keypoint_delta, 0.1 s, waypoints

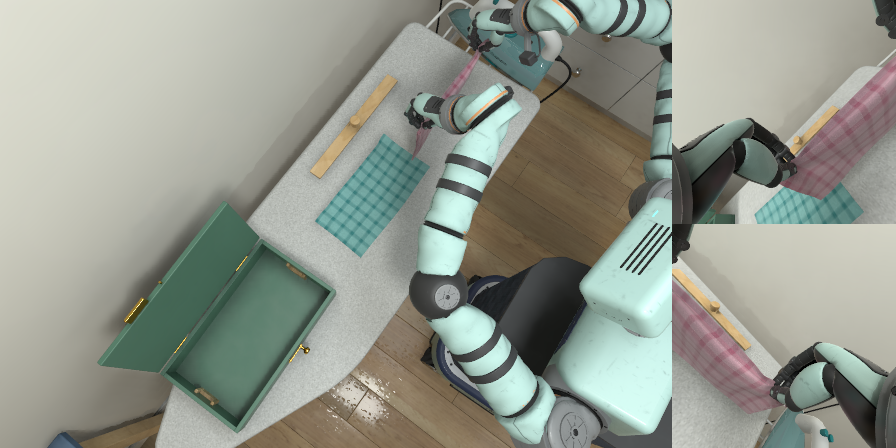R 279 870 588, 0 100 0, -81 0 59, 0, tips 13 34 103, 17 46 104, 3 46 104. L 160 871 423, 0 100 1, 81 1 -59, 0, tips 12 -34 103, 16 -45 105, 3 -45 103. Base. Camera 1921, -1 97 25, 100 1 0

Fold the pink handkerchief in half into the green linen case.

R501501502500501498500501498t501513495i500490496m500496498 L500501501501499500501499500t503487494i500510496m500502499 B501499500
